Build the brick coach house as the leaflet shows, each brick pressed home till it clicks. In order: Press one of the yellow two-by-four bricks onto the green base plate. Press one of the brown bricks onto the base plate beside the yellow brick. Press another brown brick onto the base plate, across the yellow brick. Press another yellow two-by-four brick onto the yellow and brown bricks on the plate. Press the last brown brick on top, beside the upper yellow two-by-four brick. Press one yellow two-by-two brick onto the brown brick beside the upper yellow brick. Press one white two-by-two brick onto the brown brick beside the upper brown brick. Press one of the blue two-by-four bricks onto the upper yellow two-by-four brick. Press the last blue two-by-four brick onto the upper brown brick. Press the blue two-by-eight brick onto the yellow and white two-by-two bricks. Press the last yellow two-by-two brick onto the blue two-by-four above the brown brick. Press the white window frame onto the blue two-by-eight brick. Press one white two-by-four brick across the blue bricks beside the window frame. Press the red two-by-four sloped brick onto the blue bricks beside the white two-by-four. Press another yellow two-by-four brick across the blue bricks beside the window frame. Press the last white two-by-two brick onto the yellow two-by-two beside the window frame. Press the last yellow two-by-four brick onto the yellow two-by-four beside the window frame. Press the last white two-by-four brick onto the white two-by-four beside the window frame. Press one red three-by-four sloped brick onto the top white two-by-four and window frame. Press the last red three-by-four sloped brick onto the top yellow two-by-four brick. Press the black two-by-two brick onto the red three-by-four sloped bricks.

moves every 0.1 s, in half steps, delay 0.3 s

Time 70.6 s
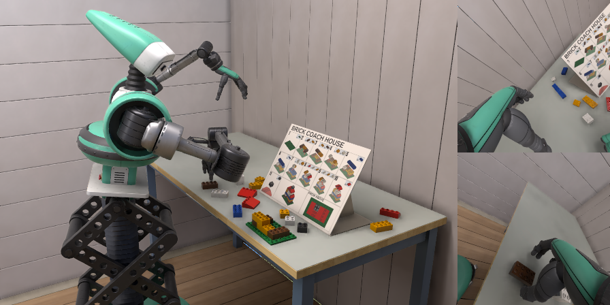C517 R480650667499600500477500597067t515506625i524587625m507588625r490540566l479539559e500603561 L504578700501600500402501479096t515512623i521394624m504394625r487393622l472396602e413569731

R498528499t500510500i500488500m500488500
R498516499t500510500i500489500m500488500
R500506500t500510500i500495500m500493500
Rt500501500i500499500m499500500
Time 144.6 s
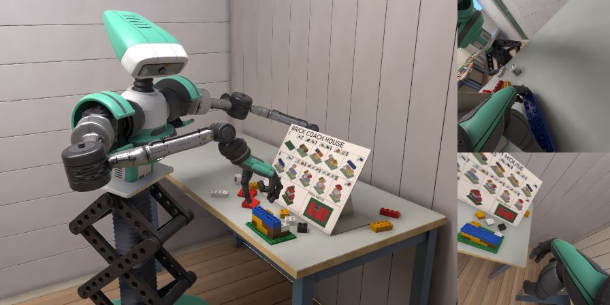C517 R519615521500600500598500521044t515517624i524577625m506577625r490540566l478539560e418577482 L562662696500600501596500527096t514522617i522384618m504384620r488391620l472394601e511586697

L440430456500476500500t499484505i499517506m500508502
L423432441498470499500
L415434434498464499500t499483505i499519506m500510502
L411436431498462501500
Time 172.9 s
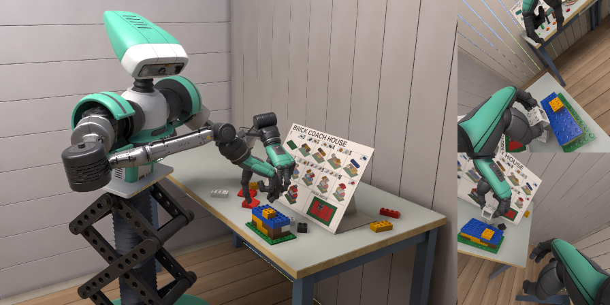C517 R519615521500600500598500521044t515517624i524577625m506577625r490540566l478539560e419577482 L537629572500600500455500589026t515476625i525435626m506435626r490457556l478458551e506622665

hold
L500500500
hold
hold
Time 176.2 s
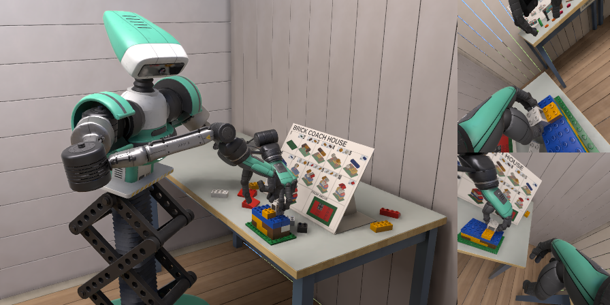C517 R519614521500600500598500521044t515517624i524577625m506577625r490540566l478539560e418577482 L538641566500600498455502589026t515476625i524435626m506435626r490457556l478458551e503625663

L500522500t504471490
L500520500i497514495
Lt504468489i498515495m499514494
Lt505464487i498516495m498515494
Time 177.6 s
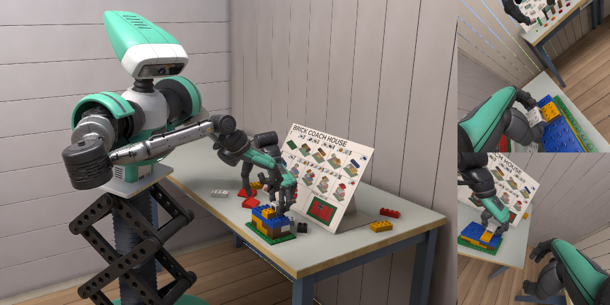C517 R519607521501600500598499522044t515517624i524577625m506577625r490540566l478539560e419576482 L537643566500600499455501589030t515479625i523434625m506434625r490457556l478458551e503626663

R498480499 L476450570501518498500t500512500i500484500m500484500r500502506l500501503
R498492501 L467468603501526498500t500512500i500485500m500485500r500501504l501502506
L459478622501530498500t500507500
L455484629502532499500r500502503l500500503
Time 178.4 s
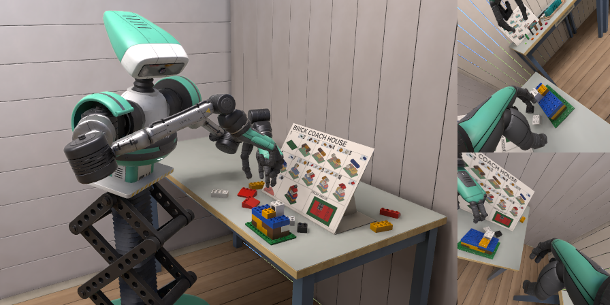C517 R519597521501600500598499521044t515517624i524577625m506577625r490540566l478539560e421573482 L529628594502600499477502597066t515494625i523413626m506413625r490460562l478460558e500620685

L457488629501532498500r500499501e393498561
R500500500 L463488631501530498500r500499501e394524530
L471488633502528499500e404534510
L485486635503522497500e423524501
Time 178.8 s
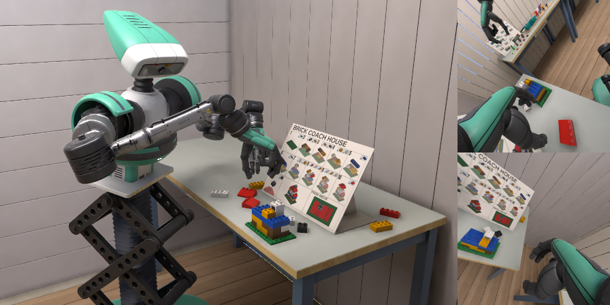C517 R519597521501600500598499521044t515517624i524577625m506577625r490540566l478539560e421573482 L519625622505600498501502600066t515494625i523413626m506413625r490461565l479461559e479613710

L499484635503518497500e435492517
L518484634503510497500e451462534
L534482630501504496500e467442543
L552482625501496496500e485444537
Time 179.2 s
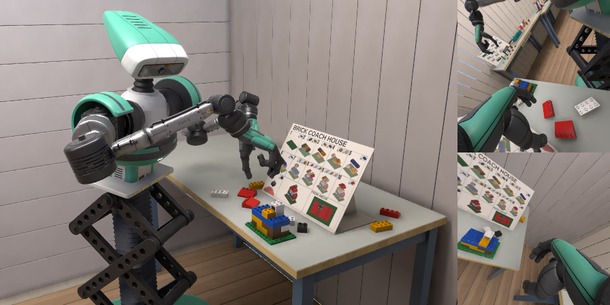C517 R519597521501600501598499521044t515517624i524577625m506577625r490540566l478539560e421573482 L516623645508600497515502599066t515494625i523413626m506413625r490460566l479461560e464618711

L566482619501492496500e503446532
L579480610502486494500e523454523
L590482602502480494500e535462516
L598482594502474494500
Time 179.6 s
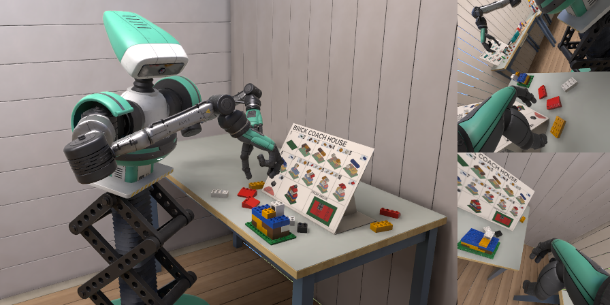C517 R519597521501600500598499521044t515517624i524577625m506577625r490540566l478539560e421573482 L523620670511599497516501599066t515494625i523413626m506413625r490460566l479461560e456610718

L604484588502472494500
L608484580502468494500
L612482573502466492500
L614484566502466492500
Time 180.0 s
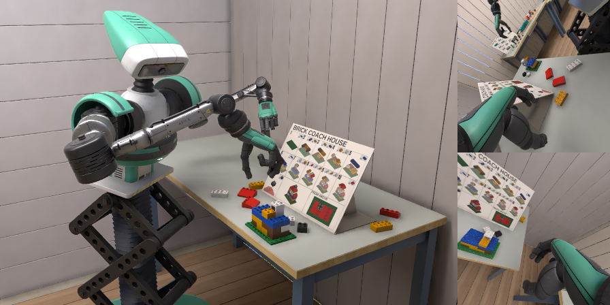C517 R519597521501600500598499521044t515517624i524577625m506577625r490540566l478539560e421573482 L541616690514599499503501600066t515494625i523413626m506413625r490460566l479461560e463602721

R500500500 L614486561504466493500
L602488552504468495500
L588488542504472495500
L565492529501478496500
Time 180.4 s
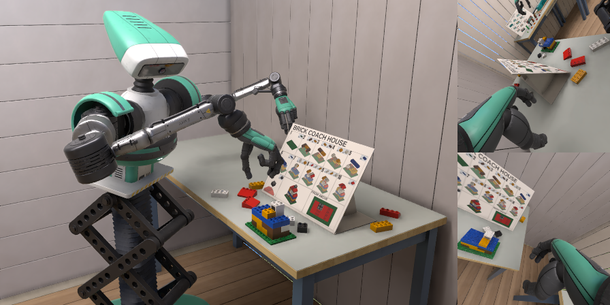C517 R519597521501600500598499521044t515517624i524577625m506577625r490540566l478539560e421573482 L563613704517599502481501598066t515494625i523413626m506413625r490460566l479461560e475592722

L546494521501484496500
L523498513
L509498507503496497500
hold
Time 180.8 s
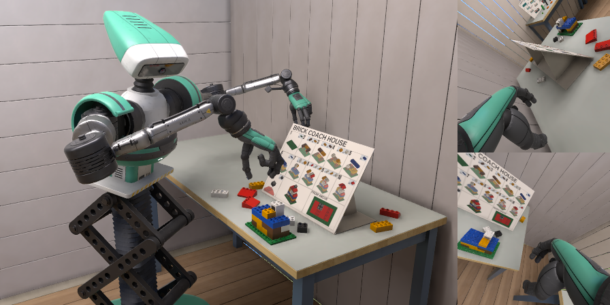C517 R519597521501600500598499521044t515517624i524577625m506577625r490540566l478539560e421573482 L579611711518598506465500594066t515494625i523413626m506413625r490460566l479461560e485580720

hold
hold
R500504500 L500504500
R502516501e508530500 L502516501499500502500e505522497
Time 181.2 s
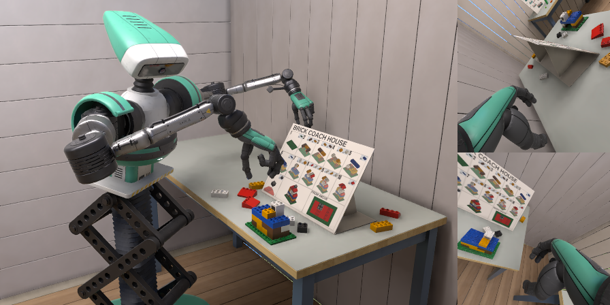C517 R519597521501600500598499521044t515517624i524577625m506577625r490540566l478539560e421573482 L581611712519598508462500593066t515494625i523413626m506413625r490460566l479461560e486578720

R502534499e515562498 L502534501e510552494
R502552499501500502500e520586495 L502550501e513582491
R502560499e518592495 L502560499e513596489
R502562501e516590496 L502562501e515598485
R500550500e514576496 L498552499502500501500e514584487
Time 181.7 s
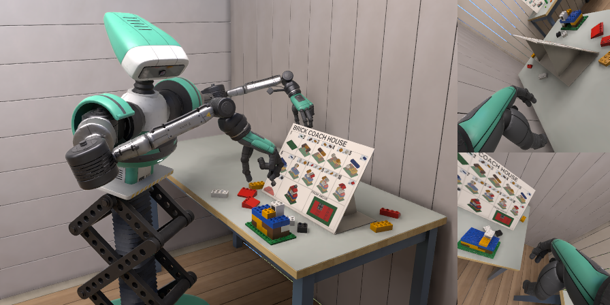C517 R519600521500600500598499521044t515517624i524577625m506577625r490540566l478539560e423578482 L581614712519598508462500593066t515494625i523413626m506413625r490460566l479461560e487582719

R500540500e514564494 L498542501e513574489
R500542500e516568494 L498542501e516574488
R500546500e516570494 L500544500e516576486
R499542502e516566494 L501540498e516572488
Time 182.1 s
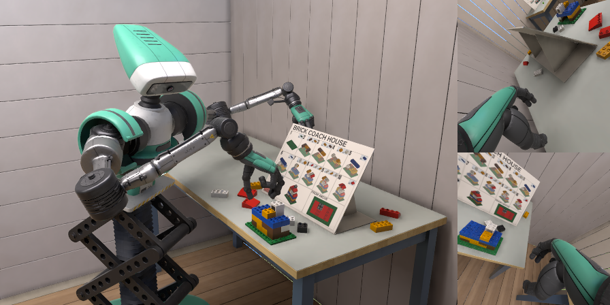C517 R520612521500600501598500521044t515517624i524577625m506577625r490540566l478539560e426596481 L582627712518598508463500593066t515494625i523413626m506413625r490460566l479461560e489601717

R498540499e519566493 L500540500e516572488
R498540501e523574494 L498542501e519578485
R498536501e526576495 L498538501498500499500e521578483
R498522501e530570496 L498524501e523568486
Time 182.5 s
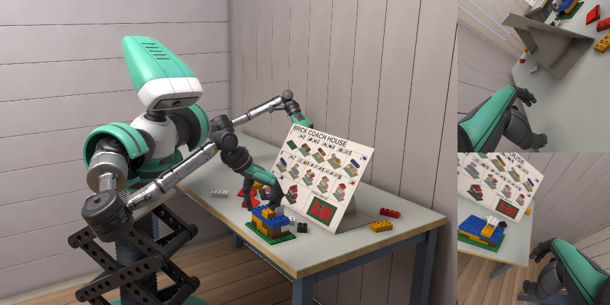C517 R520622521500600501598500521044t515517624i524577625m506577625r490540566l478539560e429612479 L581636712518598508462499593066t515494625i523413626m506413625r490460566l479461560e493619714

R498504501499500498500e523546498 L498508501e518542488
R498496501e512520501 L498498501
L498492501501500498500
hold
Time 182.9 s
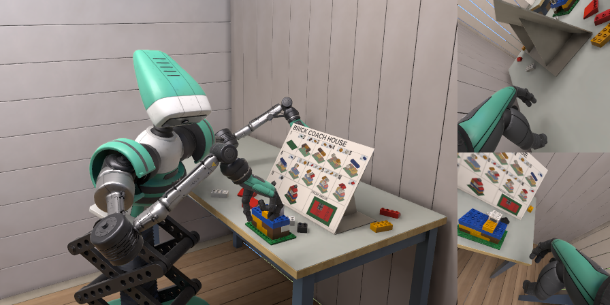C517 R519628521500600501598500521044t515517624i524577625m506577625r490540566l478539560e433624479 L581643712518598507462500593066t515494625i523413626m506413625r490460566l479461560e496631711

L500504500
hold
B499501498
B495506488
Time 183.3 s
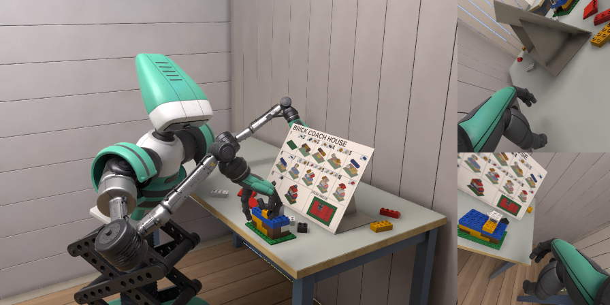C517 R519627521501600500598499521044t515517624i524577625m506577625r490540566l478539560e435626479 L581642712519598507462500593066t515494625i523413626m506413625r490460566l479461560e497633711

B488513472
B481522454
B475529441
B471535431
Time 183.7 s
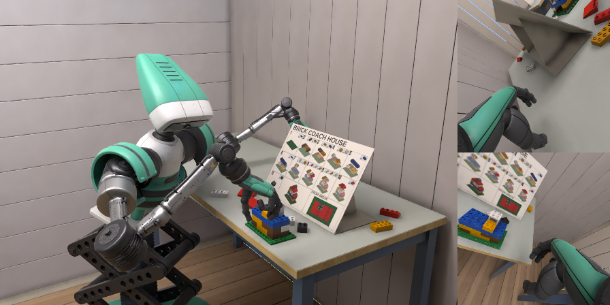C517 R518628520501600500598499520044t515517624i524577625m506577625r490540566l478539560e433626479 L582642711519598508463500593066t515494625i523413626m506413625r490460566l479461560e498633711

B469537426
B469537424
B471535428
B474531437
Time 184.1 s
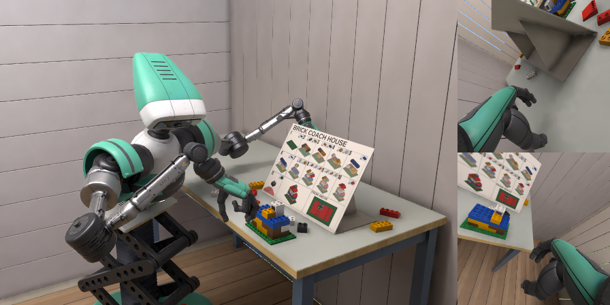C517 R500628520501600500600499505044t515517624i524577625m506577625r490540566l478539560e410626492 L591642699520598504478500597066t515494625i523413626m506413625r490460566l479461560e508633711

B479524450
B486516465
B493508482
hold
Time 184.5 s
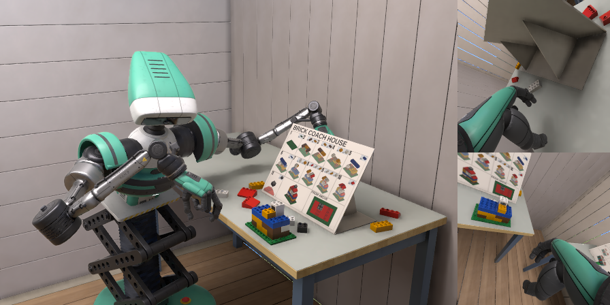C517 R476628523501600500599499485044t515517624i524577625m506577625r490540566l478539560e382626514 L601642681521598500497500600066t515494625i523413626m506413625r490460566l479461560e522633709

hold
hold
hold
R499498502
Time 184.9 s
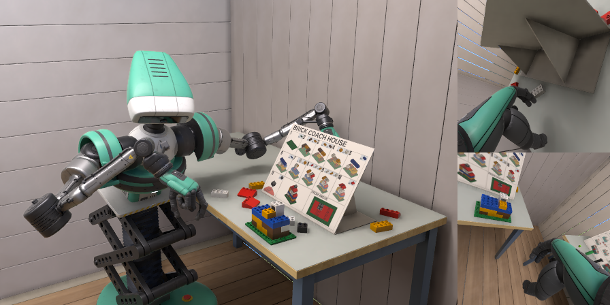C517 R469628525501600500598499479044t515517624i524577625m506577625r490540566l478539560e374626522 L604642674520598499504500600066t515494625i523413626m506413625r490460566l479461560e527633707

hold
hold
L505496491500496500500
L510494478500494500500
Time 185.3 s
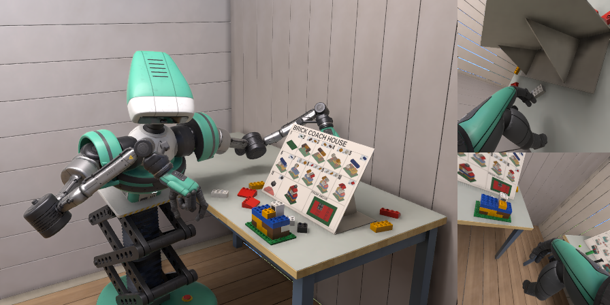C517 R469628525501600500598499479044t515517624i524577625m506577625r490540566l478539560e375626521 L604642674520598499504500600066t515494625i523413626m506413625r490460566l479461560e527633707

L519492454502494501500
L526494430
L526494410500504500500
L516500401498512499500
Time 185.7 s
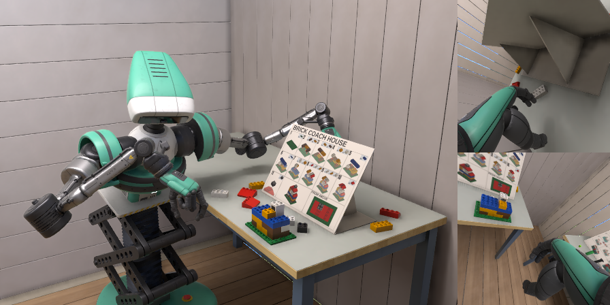C517 R469628525501600500598499479044t515517624i524577625m506577625r490540566l478539560e375626521 L605642671520598500501500600066t515494625i523413626m506413625r490460566l479461560e527632707

L499516408498522499500
L484532425498530499500
L481546449498526499500
L488550470498518499500
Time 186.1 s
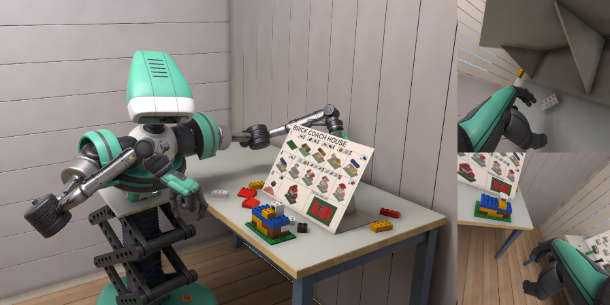C517 R469628525501600500598499479044t515517624i524577625m506577625r490540566l478539560e375626521 L609641654520598500506499600066t515494625i523413626m506413625r490460566l479461560e531623705

L495544488
L499528496498504499500
hold
hold
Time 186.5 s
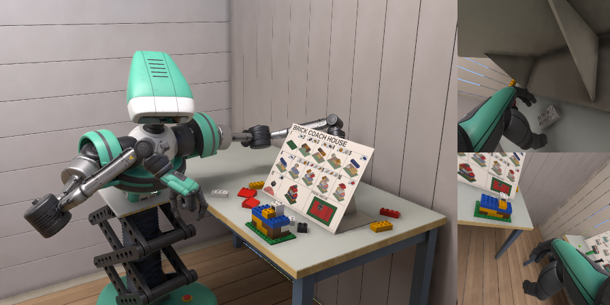C517 R469628525501600500598499479044t515517624i524577625m506577625r490540566l478539560e375626521 L606651644520598496521499598066t515494625i523413626m506413625r490460566l479461560e533624703

hold
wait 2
L499516496t500495500i500505500m500506500
L498532491498502499500t500490500i500510500m500511500
L498542493t500489500i500511500m500512500
